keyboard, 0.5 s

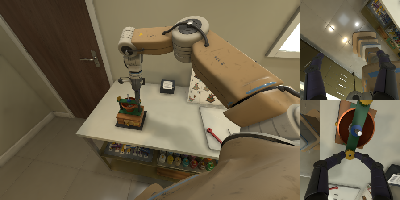R -65 402 451, 0 100 0, -3 0 100, 18, tips 0 -18 145, 0 17 146. L -415 151 -17, 0 100 0, 81 0 58, 126, tips 0 75 146, 0 -74 147. Base. Head -36 42. Camera 589, 0 67 74, 100 0 0

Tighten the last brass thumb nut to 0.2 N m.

R> r3 q6 x13 thumb 0 -20 8 index 0 28 13
